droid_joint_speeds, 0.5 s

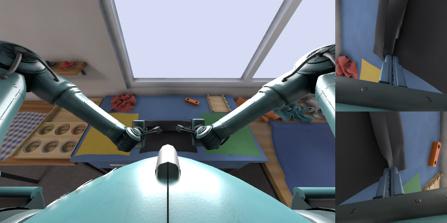R joints 98 25 -140 127 -158 67 41, 415 -121 833, 64 5 -77, 77 0 64, 3. L joints 98 22 -141 127 -158 68 43, 408 115 831, 64 -6 -77, -77 0 -64, 1. Torso joints 395. Base. Head 0 49. Camera 107 0 1320, 66 0 -75, 0 -100 0

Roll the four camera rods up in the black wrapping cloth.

[-0.12, 0.11, 0.12, 0.01, 0.05, 0.00, -0.16, 0.96, -0.11, 0.11, 0.13, 0.01, 0.07, 0.00, -0.18, 0.98, -0.001, 0.000, 0.000, 0.000, 0.00, 0.00]
